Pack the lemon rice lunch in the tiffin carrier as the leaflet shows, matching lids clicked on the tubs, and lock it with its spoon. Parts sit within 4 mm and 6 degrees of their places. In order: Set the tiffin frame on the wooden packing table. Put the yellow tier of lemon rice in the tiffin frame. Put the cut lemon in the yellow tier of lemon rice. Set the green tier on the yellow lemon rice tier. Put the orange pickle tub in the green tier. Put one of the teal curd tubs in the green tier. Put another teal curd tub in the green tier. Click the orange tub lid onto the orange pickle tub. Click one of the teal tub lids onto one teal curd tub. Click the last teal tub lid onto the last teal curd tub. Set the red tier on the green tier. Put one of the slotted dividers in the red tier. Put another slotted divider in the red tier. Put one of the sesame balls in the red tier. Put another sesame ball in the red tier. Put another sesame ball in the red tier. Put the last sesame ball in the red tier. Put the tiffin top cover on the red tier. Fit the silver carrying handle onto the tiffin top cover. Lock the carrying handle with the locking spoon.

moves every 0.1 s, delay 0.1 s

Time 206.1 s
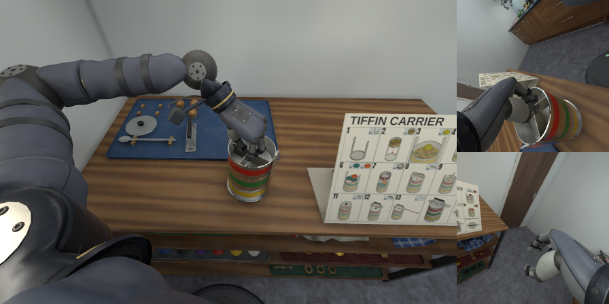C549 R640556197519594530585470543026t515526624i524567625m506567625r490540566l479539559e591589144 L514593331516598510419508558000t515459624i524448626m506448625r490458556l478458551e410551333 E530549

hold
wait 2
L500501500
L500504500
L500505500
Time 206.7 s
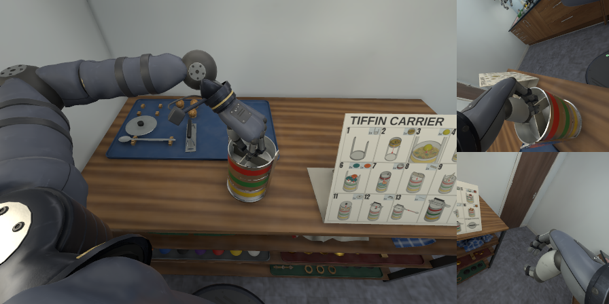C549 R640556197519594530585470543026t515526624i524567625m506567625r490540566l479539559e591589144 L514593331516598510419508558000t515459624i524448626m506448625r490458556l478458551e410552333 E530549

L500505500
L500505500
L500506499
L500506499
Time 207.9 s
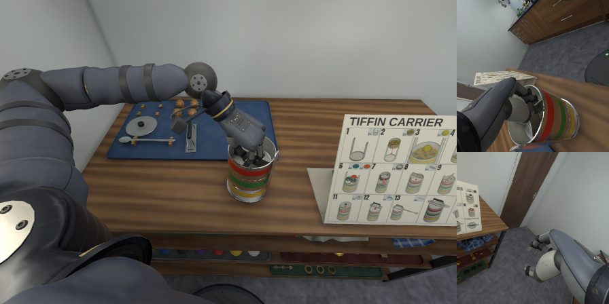C549 R640556197519594530585470543026t515526624i524567625m506567625r490540566l479539559e590590144 L514599331516598510419508558000t515459624i524448626m506448625r490458556l478458551e410553332 E530549

Lt500501500i500499500m500499500
Lt500502500i500497500m500497500
Lt500502499i500496499m500496499
Lt500507499i501490499m500491499r500501502l500501501
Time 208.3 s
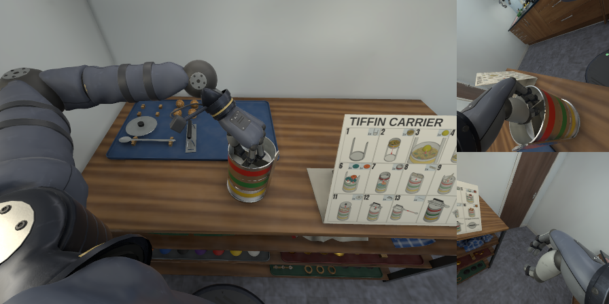C549 R640556197519594530585470543026t515526624i524567625m506567625r490540566l479539559e590590144 L514598331516598510419508558002t515462624i524445626m507445625r490458556l478458551e410553332 E530549

Lt500508500i500492500m500493500r500503503l501503503
Lt500505500r500501506l501502505
Ll500501504
Lt500500501r500500504
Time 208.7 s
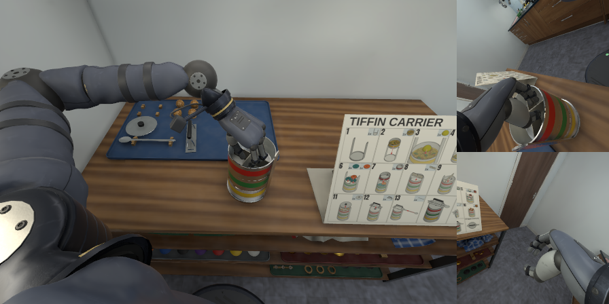C549 R640556197519594530585470543026t515526624i524567625m506567625r490540566l479539559e590590144 L514598331516598510419508558016t515468624i524438626m507438625r490460561l479461554e410553332 E530549

Ll500500503
Lr500500502
L500498500r500500502
L500492500l500500502
L499485500500499500500r500500502
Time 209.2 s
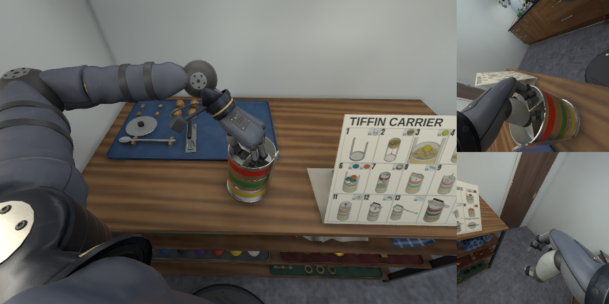C549 R640556197519594530585470543026t515526624i524567625m506567625r490540566l479539559e590590144 L514598331516598510419508558016t515469625i524437626m507438625r491460564l478461558e410553332 E530549

L498474503500498500500
L495465507500497500500
L490466513500495501500
L488473517499493501500
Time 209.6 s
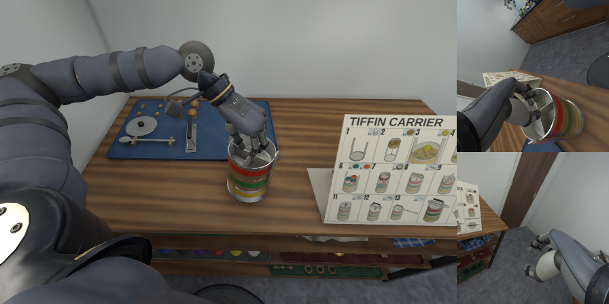C549 R640556197519594530585470543026t515526624i524567625m506567625r490540566l479539559e590590144 L512585333516598510417507555016t515468625i524437626m507438625r491460566l478461559e409549331 E530549

L491485512499494501500
L496495505
hold
hold
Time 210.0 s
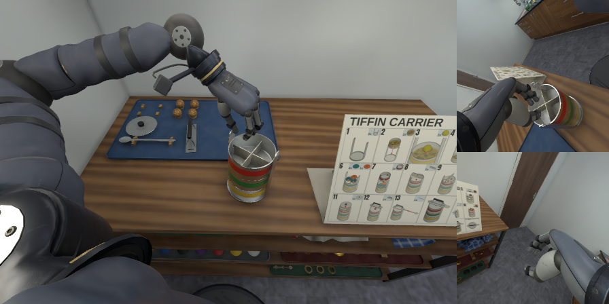C549 R640556197519594530585470543026t515526624i524567625m506567625r490540566l479539559e590590144 L509580337514598510413507549016t515468625i524437626m507438625r490460566l478461559e407548330 E530549

hold
hold
Lt500502500i500498500
Lt500510501i499487502m499507494
Lt500526502i498472502m498518476
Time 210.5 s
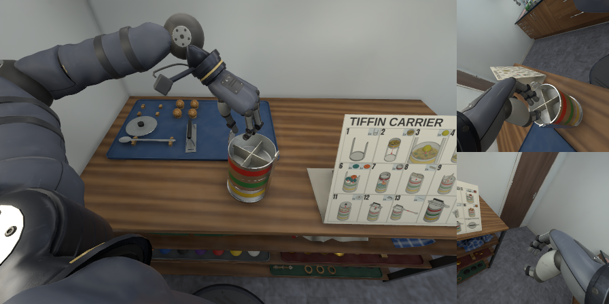C549 R640556197519594530585470543026t515526624i524567625m506567625r490540566l479539559e590590144 L509580337514598510413507550017t515469625i524436626m507438625r490460566l478461559e407548330 E530549

Lt500536499i495464499m499517461
Lt500534497i492470496m500511461
Lm501502473
hold
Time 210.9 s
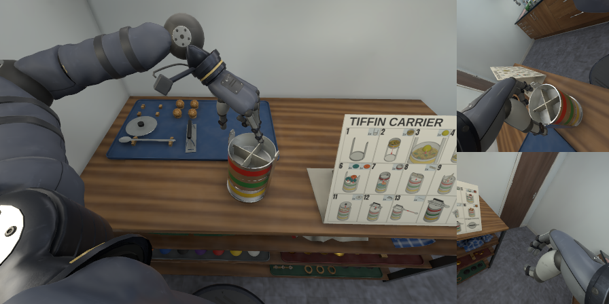C549 R640556197519594530585470543026t515526624i524567625m506567625r490540566l479539559e590590144 L509580337514598511413507550064t515507625i518398625m505457583r491460566l478461559e407548330 E530549

hold
Lm500499498
L499497501t500489501i499508501
L497492504500498500500i499511501
L492491511500495500500t500486501i500512501e494496495
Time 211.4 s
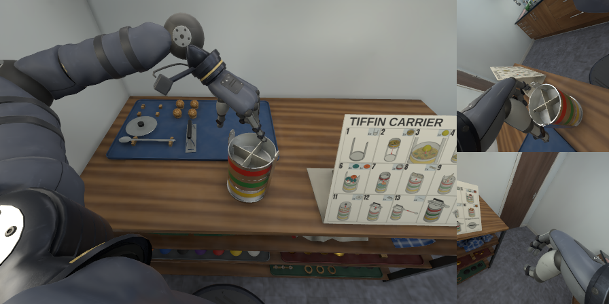C549 R640556197519594530585470543026t515526624i524567625m506567625r490540566l479539559e590590144 L509579337514599510413507549063t515506624i515400625m506456574r490460566l478461559e407548330 E530549

L486495520499491501500t500488500i500513500e489498492
L479502529499487501500t500488500i500513500e486501489
L474510535498485501500t500488500i500512500
L471516538498483502500t500493500i500505500
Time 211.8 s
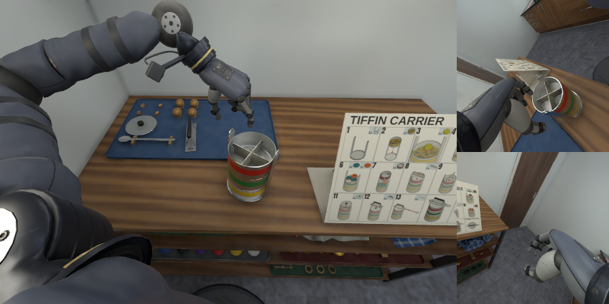C549 R640556197518594530585470543026t515526624i524567625m506567625r490540566l479539559e591589144 L502577347511599511407506536040t515491624i515416625m506456574r490460566l478461559e402547326 E530549

L471519539498483502500t501481498i502517498m500500498r500499498l501500498
L472520539499483502500t500501500i500502500m501500500r499500500l501500500
L472520539499483501500t501486498i502517498m500500499r500500499l501500499
L472521539498483501500t500506501i499494501m500500501r500500501l500500501
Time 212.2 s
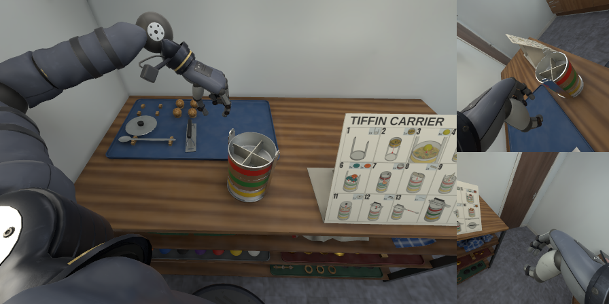C549 R640556197519594530585470543026t515526624i524567625m506567625r490540566l479539559e591589144 L491585362507599510401505514021t515478624i516428624m506456573r490459565l479461558e398550323 E530549

L472522539498483501500
L472523539498483501500
L472523539498483501500
L472522538498483501500
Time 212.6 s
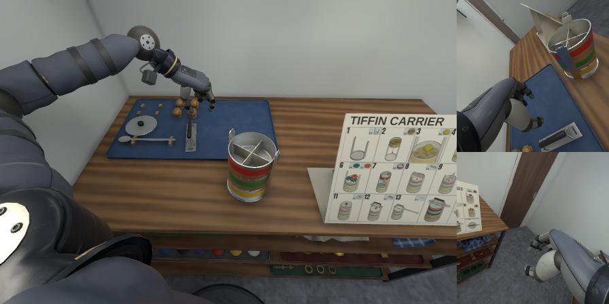C549 R640556197519594530585470543026t515526624i524567625m506567625r490540566l479539559e591590144 L479594379503600508401504488029t515483625i515423625m506456574r490460566l479461559e396552321 E530549

Re500500500 L472522538499483501500e503500503
L472523539499483501500
L472522539499483500500
L472522539498483500500
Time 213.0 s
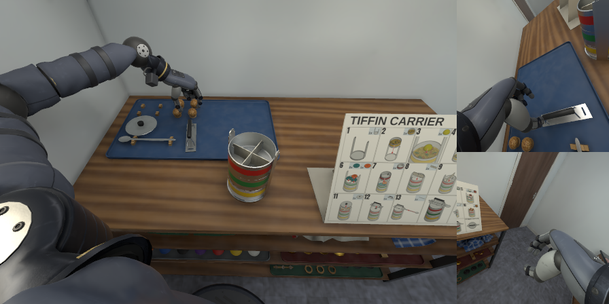C549 R640556197519594530585470543026t515526624i524567625m506567625r490540566l479539559e591590144 L466604395500600505407502464030t515484625i515422625m506456574r490459566l479461559e397553322 E530549

L471522539498483500500
L473520537498484500500
L475518534499485500500
L480514528499488500500
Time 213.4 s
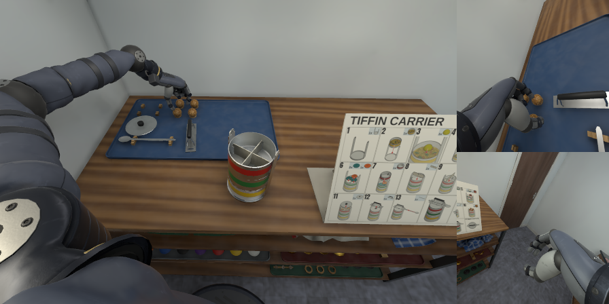C549 R640556197519594530585470543026t515526624i524567625m506567625r490540566l479539559e591590144 L454613411500600501419501442030t515484625i515422625m506456574r490459566l479461559e403555327 E530549

L486510520499491500500e513501510
L492505512500495500500
L496501506501498500500
hold
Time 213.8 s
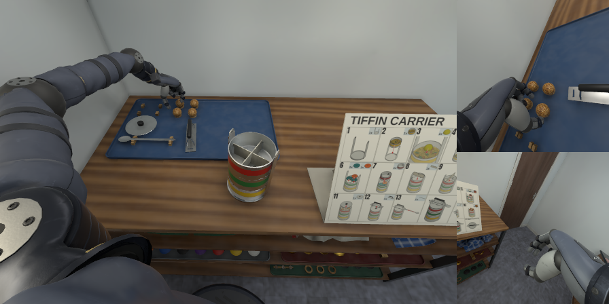C549 R640555197519594530585470543026t515526624i524567625m506567625r490540566l479539559e591589143 L447618421500600500428500431030t515484625i515422625m506456574r490459566l479461559e408556331 E530549

hold
hold
hold
L500507499
L500514499
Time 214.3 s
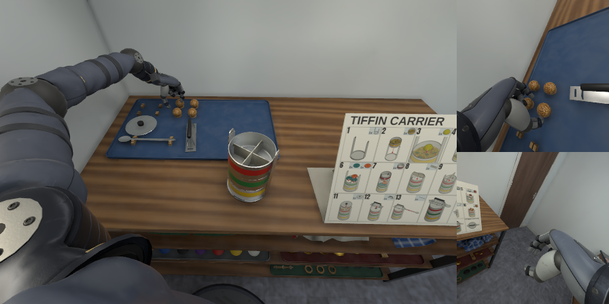C549 R640555197519594530585470543026t515526624i524567625m506567625r490540566l479539559e591589144 L447618421500600500428500431030t515484625i515422625m506456574r490459566l479461559e408557331 E530549

L500518500
L501518501
L501515500
L500511500
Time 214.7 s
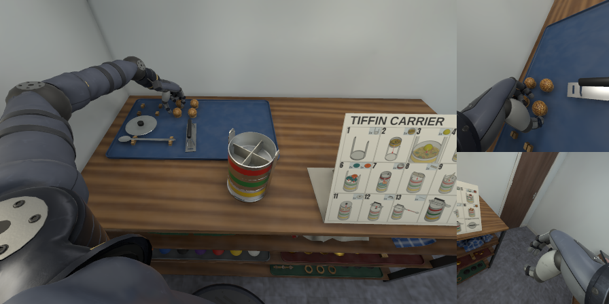C549 R640555197519594530585470543026t515526624i524567625m506567625r490540566l479539559e591589143 L447625421500600500428500431030t515484625i515422625m506456574r490459566l479461559e409559332 E530549

L500506500
hold
hold
hold
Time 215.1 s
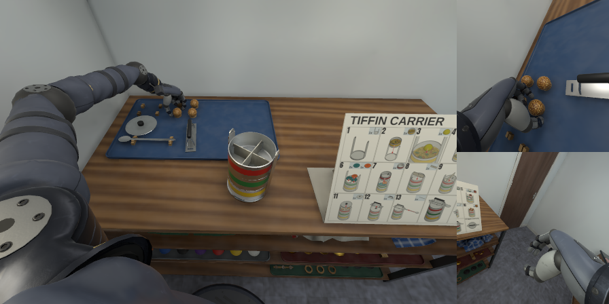C549 R640555197519594530585470543026t515526624i524567625m506567625r490540566l479539559e591589143 L447628421500600500428500431030t515484625i515422625m506456574r490459566l479461559e410561332 E530549

Lt500493500i500505500
hold
Lt500493500i500505500
Lt500494500i500505500
Lt500499500i500505500
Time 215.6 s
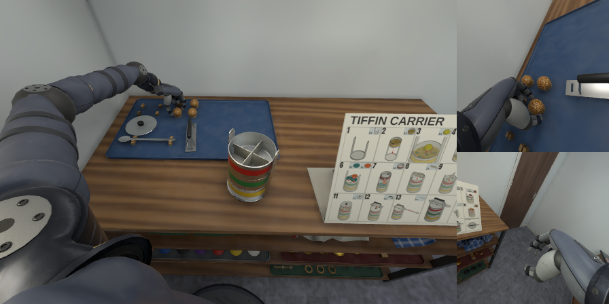C549 R640555197519594530585470543026t515526624i524567625m506567625r490540566l479539559e591589144 L447628421500600500428500431021t515478625i515427626m506456574r490459566l479461559e410561332 E530549

Lt500498499i500502499
Lt500493498i501506499m500500498r500500498l500500499
Lm500500497r500500497l500500497
Lm500500497
Li500506499m500500497r500500497
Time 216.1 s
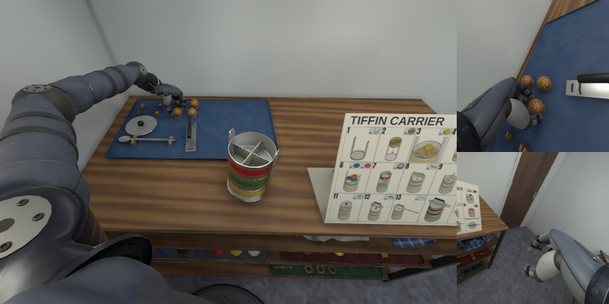C549 R640555197519594530585470543026t515526624i524567625m506567625r490540566l479539559e591589143 L447628421500600500428500431019t515476624i516428626m506456572r490460564l479461557e410561332 E530549

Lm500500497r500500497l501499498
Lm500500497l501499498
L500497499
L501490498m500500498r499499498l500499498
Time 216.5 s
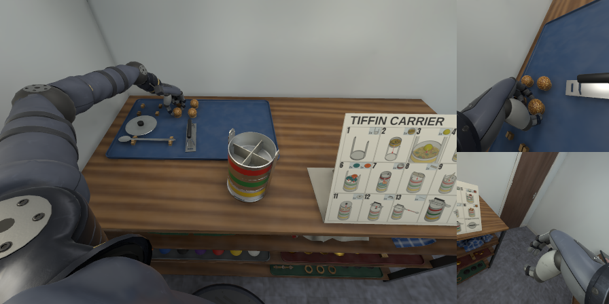C549 R640555197519594530585470543026t515526624i524567625m506567625r490540566l479539559e591589144 L447628421500600500428500431019t515476624i515428625m506456568r490459561l479460555e410561332 E530549

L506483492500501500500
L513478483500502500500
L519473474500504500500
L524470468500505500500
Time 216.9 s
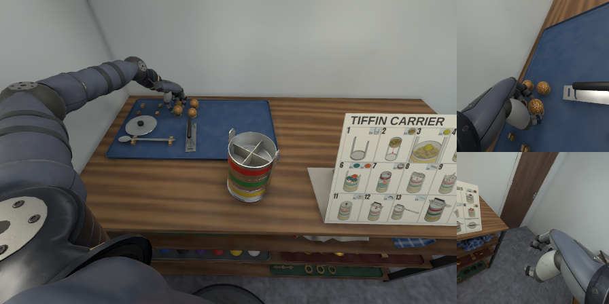C549 R640555197519594530585470543026t515526624i524567625m506567625r490540566l479539559e591589143 L451620416500600500426500432014t515473624i515432625m506456567r490459559l478459553e404556328 E530549

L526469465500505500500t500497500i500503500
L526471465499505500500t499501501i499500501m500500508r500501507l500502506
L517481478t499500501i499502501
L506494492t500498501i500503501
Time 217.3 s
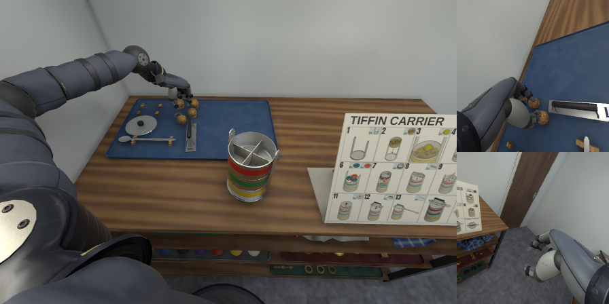C549 R640555197519594530585470543026t515526624i524567625m506567625r490540566l479539559e591589144 L460609403500600500422500437010t515470624i515434625m506456568r490459560l478460554e398554323 E530549

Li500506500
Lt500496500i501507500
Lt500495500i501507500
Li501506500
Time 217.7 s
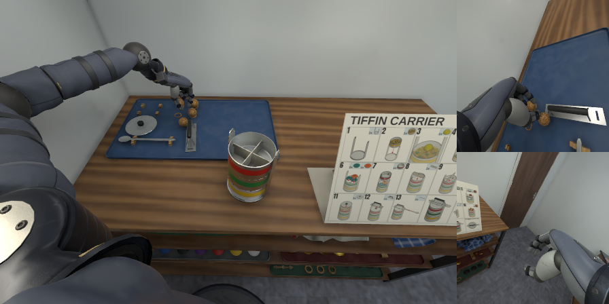C549 R640555197519594530585470543026t515526624i524567625m506567625r490540566l479539559e591589143 L462607401500600500422500438005t515468624i516440626m506456574r490460566l478461559e398553322 E530549

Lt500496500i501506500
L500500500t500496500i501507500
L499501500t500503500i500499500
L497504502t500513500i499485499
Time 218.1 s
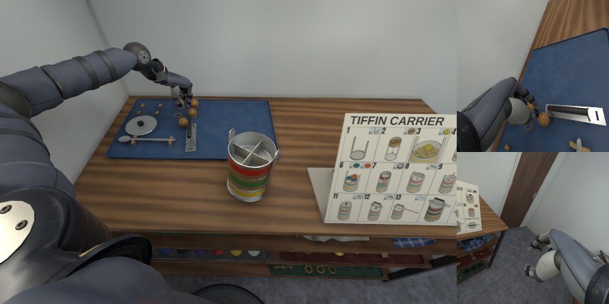C549 R640555197519594530585470543026t515526624i524567625m506567625r490540566l479539559e591589144 L462607401500600500422500438000t515463624i517447626m506456574r490460566l478461559e398553322 E530549

L494510504500501500500t500521500i498473500
L491517506500502500500t500518500
L489521508501502500500i499487499
L489519507501502500500
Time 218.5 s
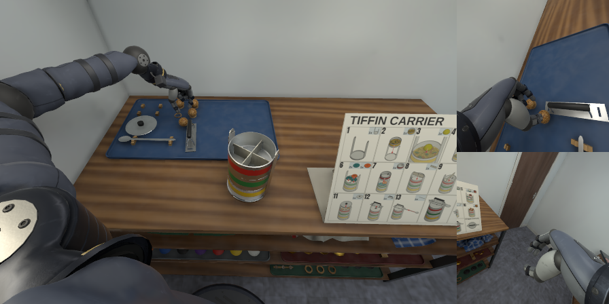C549 R640556197519594530585470543026t515526624i524567625m506567625r490540566l479539559e591589144 L460611403500600499421500439025t515480625i515425626m506456574r490460566l478461559e398554323 E530549

L492514505
L496508502
hold
L500500500
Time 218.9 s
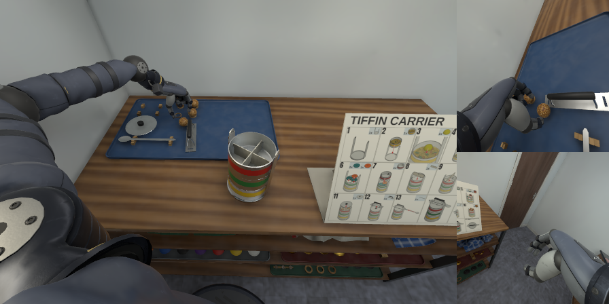C549 R640555197519594530585470543026t515526624i524567625m506567625r490540566l479539559e591589144 L456618405500600500420500440031t515485625i515422626m506456574r490460566l478461559e399556324 E530549

hold
hold
L500507500
L499514500
L499518500
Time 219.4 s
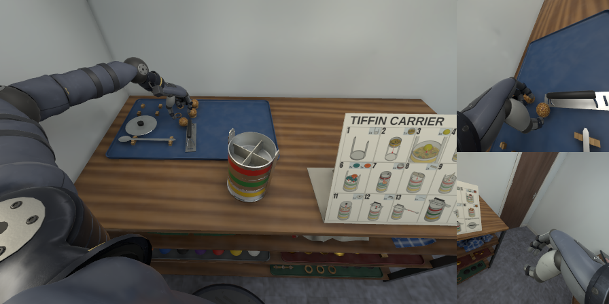C549 R640556197519594530585470543026t515526624i524567625m506567625r490540566l479539559e591589144 L456621405500600500420500440031t515485625i515422626m506456574r490460566l478461559e399557324 E530549

L500518500
L500516500
L500511500
L500505500
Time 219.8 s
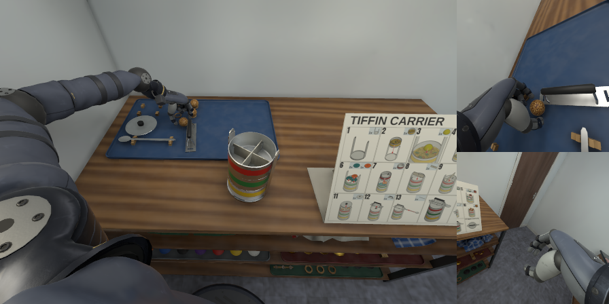C549 R640555197519594530585470543026t515526624i524567625m506567625r490540566l479539559e591589143 L456627405500600500420500440031t515485625i515422625m506456574r490460566l478461559e400558324 E530549

hold
L500500500
hold
Lt500494500i500505500
hold
Lt500494500i500505500
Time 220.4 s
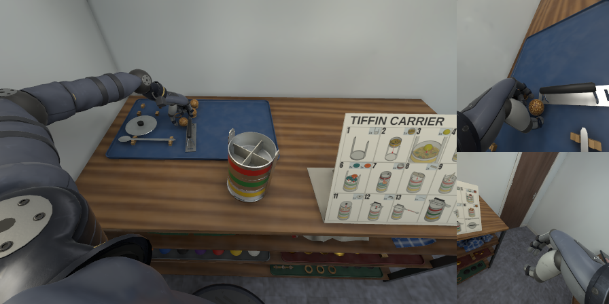C549 R640555197519594530585470543026t515526624i524567625m506567625r490540566l479539559e591589144 L456628405500600500420500440027t515482625i515424626m506456574r490460566l478461559e400559325 E530549

Lt500495500i500506500
Lt500496500i500506500
Lt500496500i500503500
Lt500497499i501504499m500500499
Lt500495499i501506499m500500497r500500497l501499498
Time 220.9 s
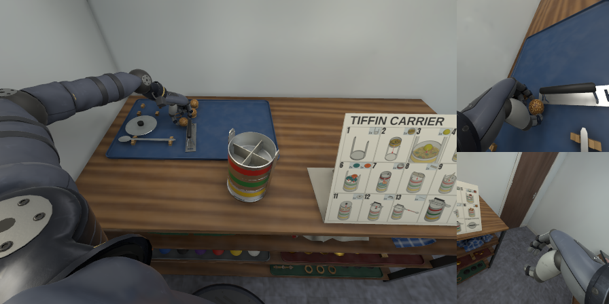C549 R640555197519594530585470543026t515526624i524567625m506567625r490540566l479539559e591589144 L456628405500600500420500440020t515478625i515428626m506456574r490460566l478461559e400559325 E530549

hold
Lt500493499i500507499m500500497r500500497l501500497
Lm500500497r500500497l500500498
Lm500500497l500500498
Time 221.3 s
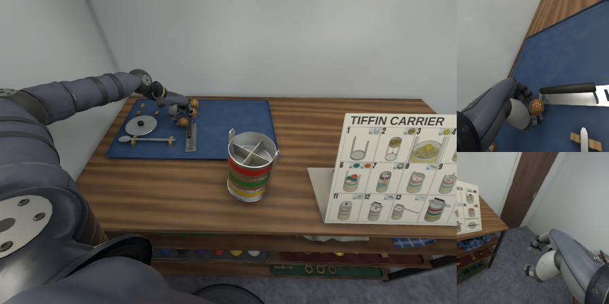C549 R640555197519594530585470543026t515526624i524567625m506567625r490540566l479539559e591589144 L456628405500600500420500440020t515478625i515429626m506456571r490460563l479460557e400559325 E530549

L500499500
L500493500t501493499m500500497r500499498l500499498
L500484500
L501471498500501500500
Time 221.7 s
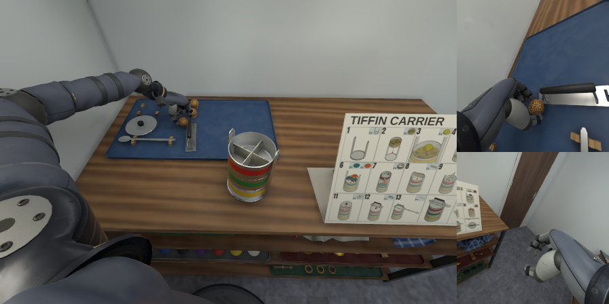C549 R640555197519594530585470543026t515526624i524567625m506567625r490540566l479539559e591589143 L456627405500600500420500440020t515477625i515429626m506456568r490460561l478460555e400558324 E530549

L503460496
L507453491500501500500
L512451485499502500500
Re500500500 L517454478499503500500e493488494
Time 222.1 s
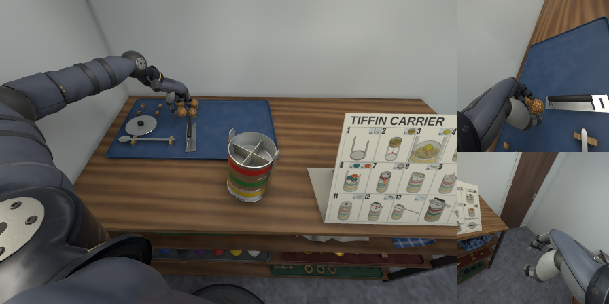C549 R640555197519594530585470543026t515526624i524567625m506567625r490540566l479539559e591589143 L457611403500600501419500441020t515477625i515429626m506456566r490459560l478459554e398555322 E530549

L522458473500504500500
L525462469500504500500
L527466466500504500500
L528471464499505500500
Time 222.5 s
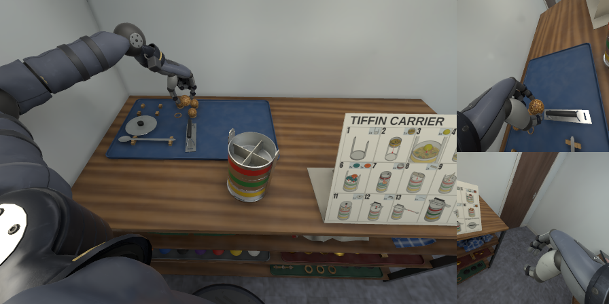C549 R640555197519594530585470543026t515526624i524567625m506567625r490540566l479539559e591589144 L466593392500600501416500446020t515477625i515429626m506456566r490459560l478459554e395551320 E530549

L530474463499505500500
L531477461499505500500
L532480460500505500500
L533483459500506500500
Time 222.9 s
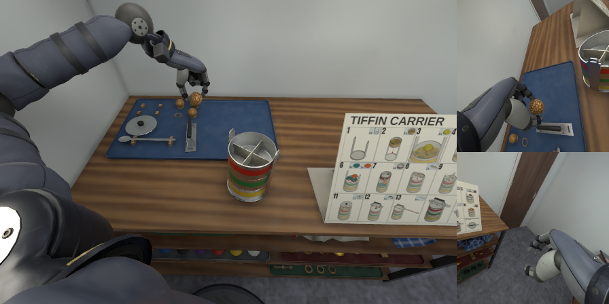C549 R640555197519594530585470543026t515526624i524567625m506567625r490540566l479539559e591589143 L481580374500600500412500452020t515477625i515429626m506456566r490459560l478459554e395549320 E530549

L533485459499506500500e507492507
L533488458499505500500
L534491458500505500500
L534494457500506499500
